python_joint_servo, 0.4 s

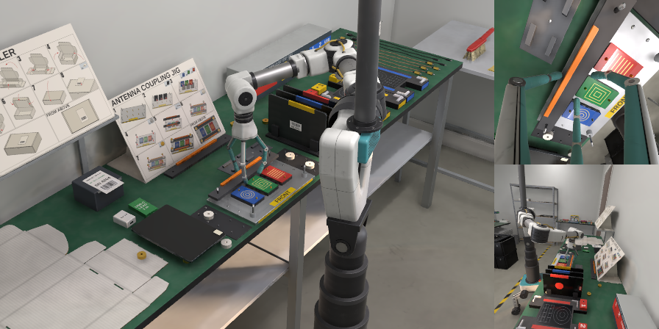R joints 82 67 -92 109 -95 83 57, 427 -282 29, -7 2 -100, -96 25 7, 68, tips 0 -41 200, 35 20 200, -34 20 200. Torso joints 338. Base. Camera -357 1533 1368, 33 -77 -55, -92 -39 0
arm.servo_j([1.428, 1.175, -1.598, 1.904, -1.652, 1.442, 0.991])
arm.gripper.move(0.068)
arm.move_thumb(0.000, -0.041, 0.200)
arm.move_index(0.035, 0.020, 0.200)
arm.move_middle(-0.034, 0.020, 0.200)
torso.move(0.338)
base.move(0.000, 0.000, 0.000)

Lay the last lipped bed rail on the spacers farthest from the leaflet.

arm.servo_j([1.506, 1.135, -1.591, 1.769, -1.599, 1.499, 0.893])
arm.gripper.move(0.048)
arm.move_thumb(0.000, -0.034, 0.198)
arm.move_index(0.027, 0.016, 0.198)
arm.move_middle(-0.027, 0.016, 0.198)
